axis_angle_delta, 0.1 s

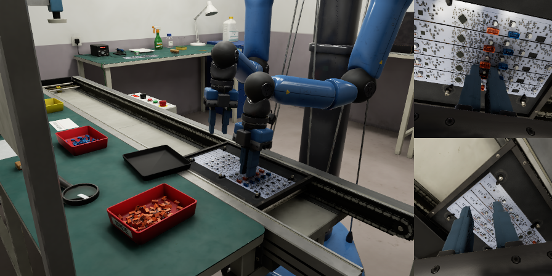R 384 -147 862, 10 -2 -99, -76 64 -9, 30. L 464 16 805, 12 -2 -99, 18 98 0, 13. Base. Camera 1154 443 1215, -72 -59 -37, -64 77 0

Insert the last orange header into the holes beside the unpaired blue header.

left position: 0.1 0.0 -0.2; gripper: 0.0
base: 0.0 0.0 0.0
